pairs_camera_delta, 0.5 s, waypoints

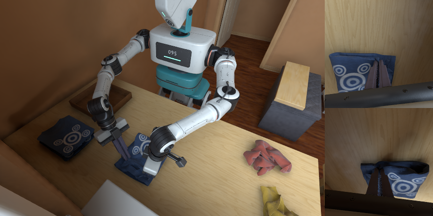R -158 212 730, 31 85 43, 70 -51 51, 5. L -51 258 686, -20 64 74, -31 68 -67, 4. Base. Camera 690, 0 -70 -71

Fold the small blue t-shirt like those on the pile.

R: position x=+0 y=-6 z=-1 rotation rx=-0.2 ry=-0.4 rz=+0.3 grip=-5 | L: position x=+2 y=-5 z=-1 rotation rx=-0.9 ry=+0.7 rz=+0.1 grip=-4 | base forward=+0 left=+0 turn_left=+0.0
